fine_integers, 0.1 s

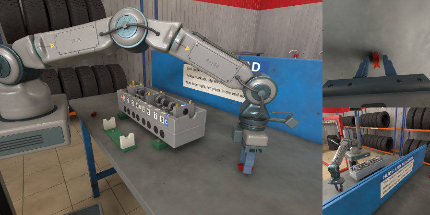R 611 -428 822, 1 -1 -100, -60 -80 0, 32. Base. Camera 202 -711 1156, 42 84 -34, 89 -45 -1
61058,-42776,82162,29749,-9985,105,3243,0,0,0

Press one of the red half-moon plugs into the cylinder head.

61069,-42785,82117,29750,-9984,108,43,5,0,-4
